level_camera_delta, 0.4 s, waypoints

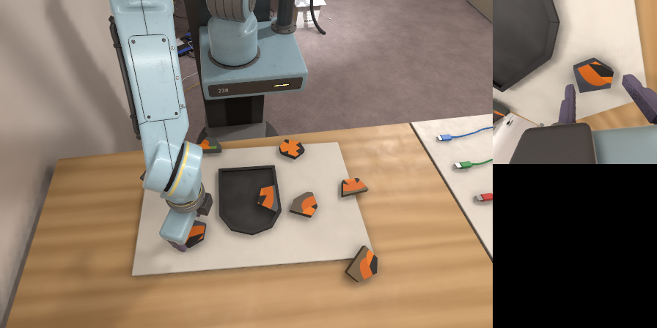R -112 523 206, 0 100 0, -28 0 -96, 65. Base. Camera 575, -1 84 54, 100 1 0

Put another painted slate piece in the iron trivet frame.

R500512500499500501500
